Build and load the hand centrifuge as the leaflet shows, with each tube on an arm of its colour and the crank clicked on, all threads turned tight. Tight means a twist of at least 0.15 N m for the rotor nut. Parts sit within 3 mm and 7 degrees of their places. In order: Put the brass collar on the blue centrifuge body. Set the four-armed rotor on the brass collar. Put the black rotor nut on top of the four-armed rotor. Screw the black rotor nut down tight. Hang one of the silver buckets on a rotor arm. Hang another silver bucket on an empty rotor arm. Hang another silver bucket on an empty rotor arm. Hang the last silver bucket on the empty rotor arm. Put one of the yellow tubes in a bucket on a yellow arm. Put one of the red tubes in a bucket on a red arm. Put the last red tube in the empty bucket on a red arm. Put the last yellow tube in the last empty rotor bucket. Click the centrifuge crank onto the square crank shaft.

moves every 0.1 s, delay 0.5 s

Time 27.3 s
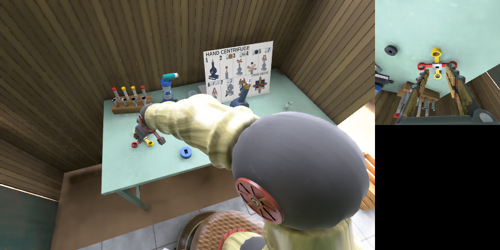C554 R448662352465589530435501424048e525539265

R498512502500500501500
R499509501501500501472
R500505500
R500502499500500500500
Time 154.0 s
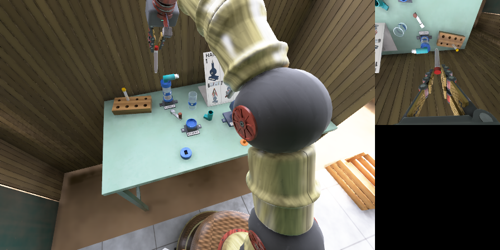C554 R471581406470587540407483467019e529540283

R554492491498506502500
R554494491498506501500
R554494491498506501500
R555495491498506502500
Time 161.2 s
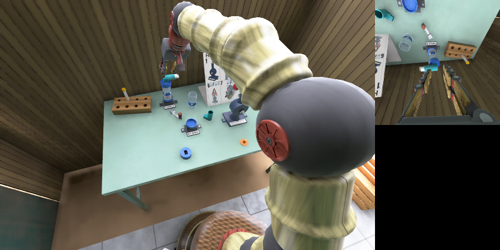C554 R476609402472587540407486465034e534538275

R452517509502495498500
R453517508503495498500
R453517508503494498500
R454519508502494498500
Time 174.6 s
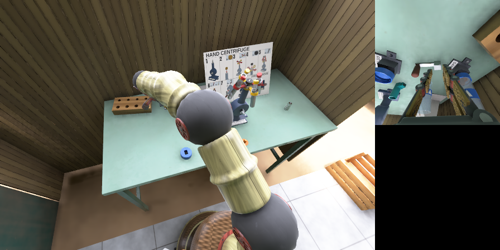C554 R477667400531590530430501571030e508561297

R501500499
R501500499e497498505
Re497498505
hold
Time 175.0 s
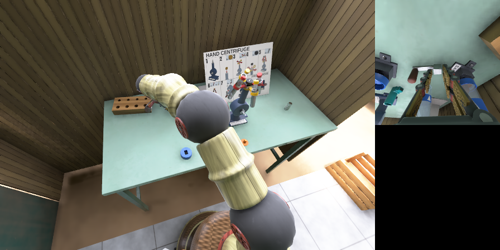C554 R479673401531590529430501571030e508564300

hold
hold
R501489499501500501500
R501478499501500502500
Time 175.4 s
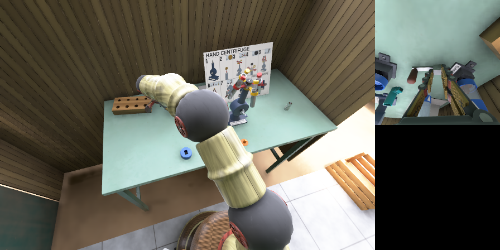C554 R479673401531590530430501571022e508564300

R502467498503501507500
R503465496504501511500
R505466494505502514500
R506471494505504515500
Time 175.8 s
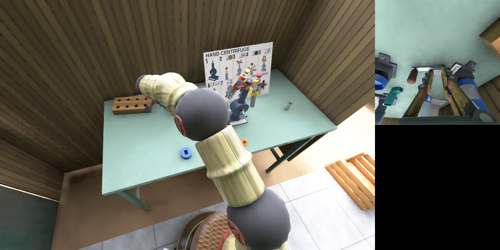C554 R479673401531590530430501571021e508563301

R507477494504506516500
R507479494503507516500
R508480493503508516500
R510481491503508515500
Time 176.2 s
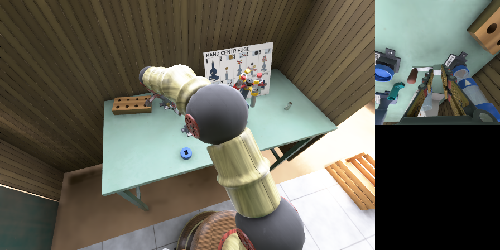C554 R479661400521592534431489571021e513556295

R512482490504508515500
R513481490505509514500
R515481488505509514500
R517482487506508512500
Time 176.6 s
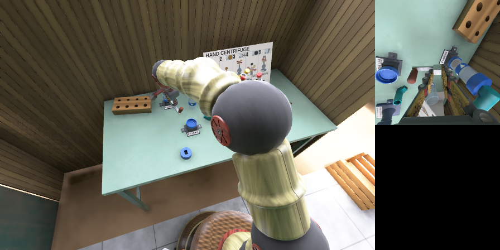C554 R482652398502592539443469576021e523547286

R516486488506506509500
R512489491504504506500
hold
R502497499
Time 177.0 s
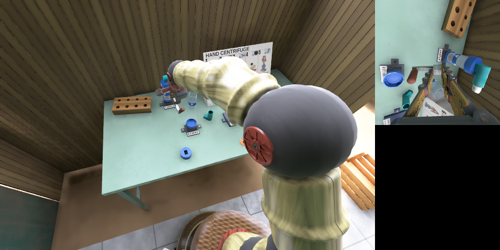C554 R486644394488588546461453580021e531541276

R501498499500500500500
hold
R501497498
hold
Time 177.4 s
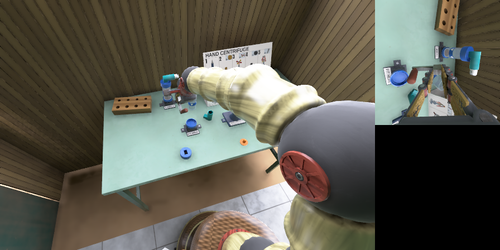C554 R492640391481582553474443578021e537537266

hold
hold
R500498499
hold
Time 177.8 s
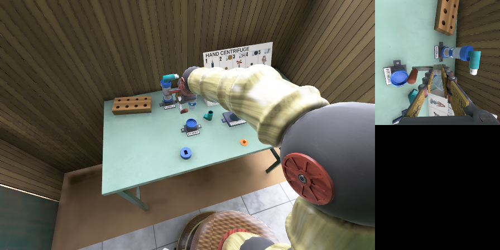C554 R492640390481582553474443578021e538536265

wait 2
R501498499
R504498499501501501500
R508497498503501501500
R513495496505501502500
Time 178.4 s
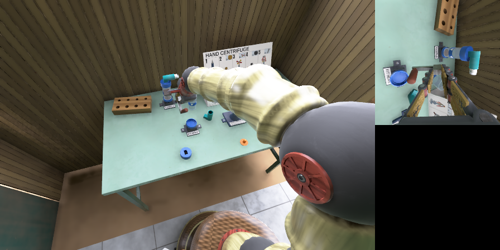C554 R491640391481582553474443578021e538536265

R518493495506502502500
R523493494508503503500
R527494492509504503500
R530493490510505503500
R532492487511505503500
R535492484513505503500
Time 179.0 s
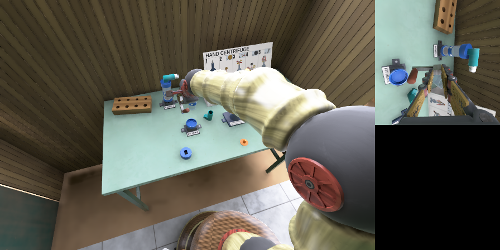C554 R494639390480580557476440576021e539536262

R537492482513505503500
R537492480513506502500
R536492479512506502500
R535493478512506502500e506507472
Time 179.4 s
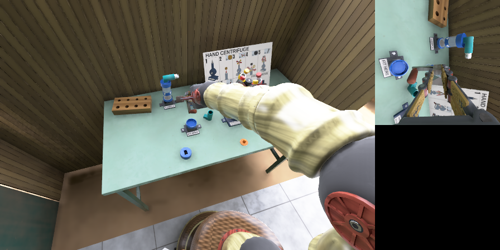C554 R505637387480571568483429569021e543535254

R531493478512505501500
R527495478511505500500
R523493480509505501500
R519496482507504501500
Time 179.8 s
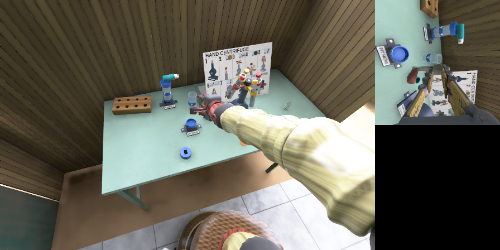C554 R519635380483555582491417555021e547535241

R514496486506503500500
R510498490504502500500
R505498495
R502498498
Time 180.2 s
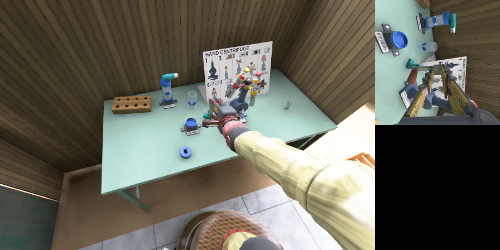C554 R531631371488539591496408539021e549536229

hold
hold
R511501494503502500500
R524504490506505500500
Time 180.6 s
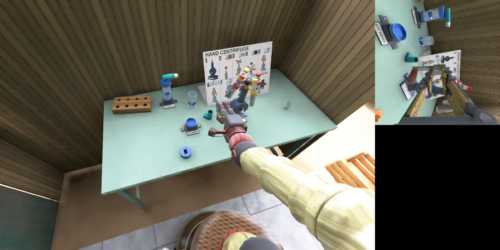C554 R537630366492531595498405531021e549538224

R537507486509508499500
R545511485510510499500
R548516486510510499500
R547522490509511499500
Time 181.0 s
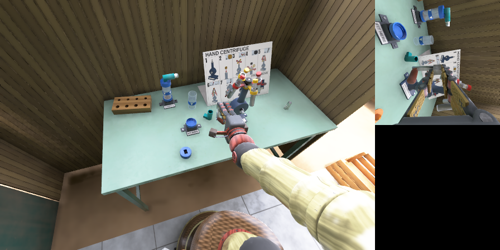C554 R538630365492531595499405531021e550538223

R543528498508510499500
R538532505508509499500
R527530510507506499500
R516525513506503499500
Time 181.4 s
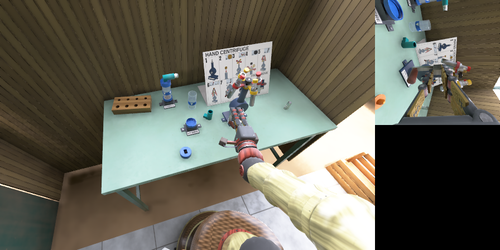C554 R554635360503518598500402518021e548540226

R506518512
R501512510502501500500
R499506506
R499502503
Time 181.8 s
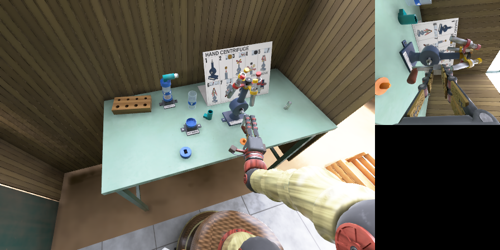C554 R571647360516506599501400506021e550547245

R500500501
R500500501
hold
hold
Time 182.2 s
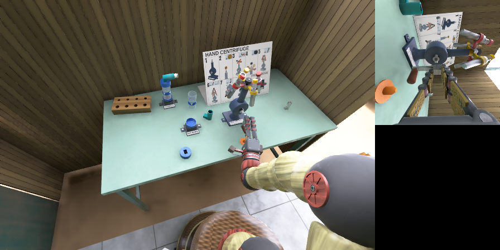C554 R573655365518501598500400501021e553555260

R501498499
hold
hold
hold
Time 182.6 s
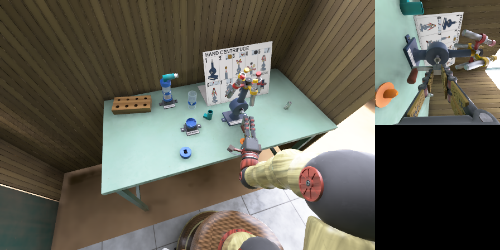C554 R572655366518501598500400501021e554556263

R501498504
R501497509
R500498511
R498498510
R497497509501500499500
R497498509
R498499508
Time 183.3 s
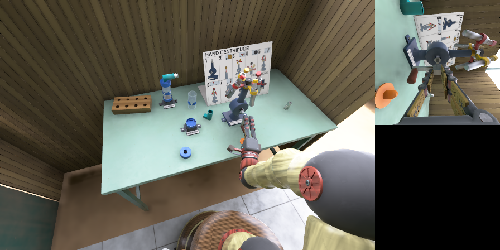C554 R572655367518501598500400501021e554557263

R498498507
R499498503
hold
R500498499500499500500
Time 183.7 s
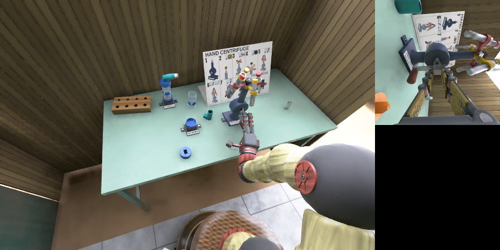C554 R572655372518501598499400501021e553557266

hold
hold
R499498502
R498498505
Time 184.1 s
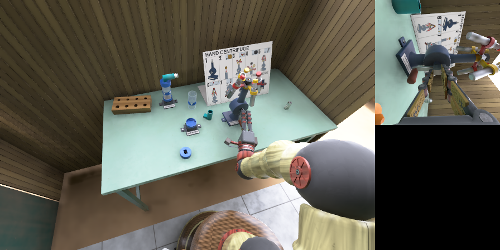C554 R571655375518500598499400501021e553558268

R498498508
R497498510
hold
hold
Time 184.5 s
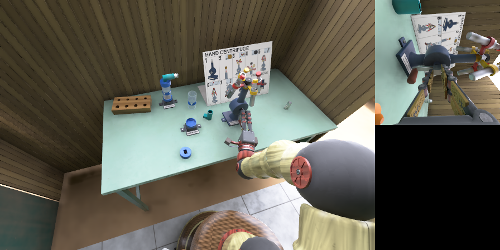C554 R571655375518501598499400501021e553558268

R498498506500499500500
R499498503
R500498500
R501498498
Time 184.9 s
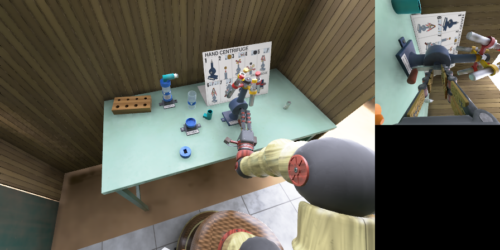C554 R570655377518501598499400501021e552559270

R501498497
hold
hold
hold
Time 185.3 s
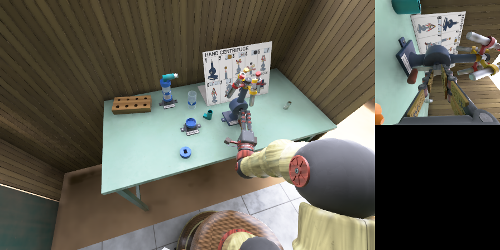C554 R570655376518501598499400501021e553558269

R501498497
hold
hold
hold
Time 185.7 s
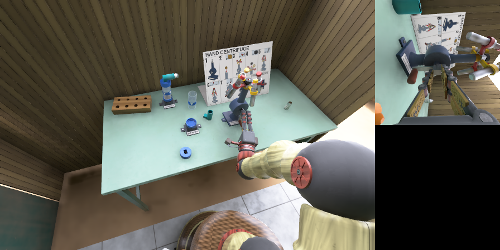C554 R571655375517501598499400501021e553558268

R502498495
R503498491
R503498492
hold
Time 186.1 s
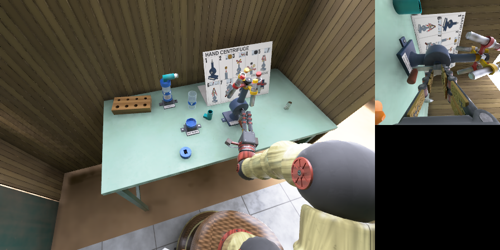C554 R571655374517501598499400501021e553558267

R500498503
R499499506
R498498507
R499498508
R500498508
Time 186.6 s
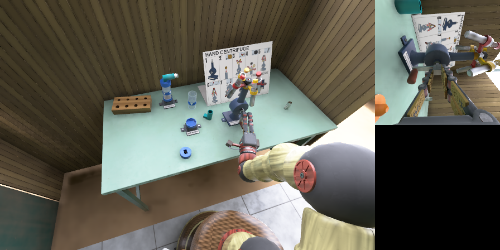C554 R572655372517501598499400501021e554557266

R500498508
R500498511
R500498513
R500498514
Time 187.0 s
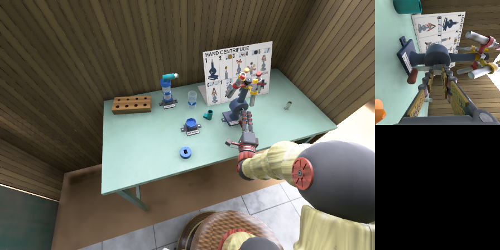C554 R571655374517501598499400501021e553558267

hold
R500498513500499500500
hold
hold
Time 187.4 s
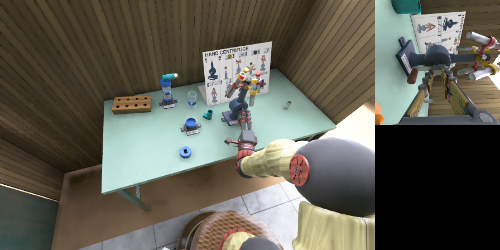C554 R571655377518501598499400501021e553559271

R500498508
R501498504
R501498501
R501498498
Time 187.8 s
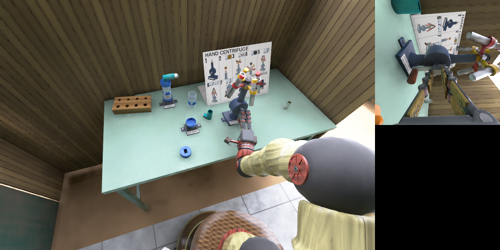C554 R571655378518501598500400501021e553559271

R501498497
hold
hold
R501499497500500500514
